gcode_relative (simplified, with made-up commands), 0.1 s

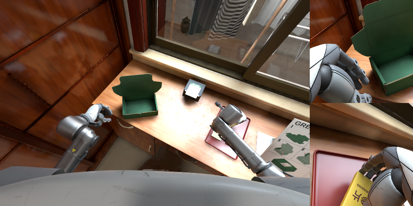R 481 -436 52, 1 -4 -100, 38 -92 4, 80, tips 11 4 134, 25 100 136, 6 100 135, -11 99 131. L 439 258 154, 14 -33 -94, -98 -19 -8, 16, tips 16 -34 134, 25 -67 135, 7 -67 136, -11 -67 131. Base. Head 2 58. Camera 121 2 816, 53 2 -85, 4 -100 0

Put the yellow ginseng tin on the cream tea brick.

T1 G91 G1 X-9.7 Y13.7 Z0.3 A0.1 B0.0 C7.3 S65.4
T2 G91 G1 X0.0 Y0.0 Z0.0 A0.0 B0.0 C0.0 S15.9
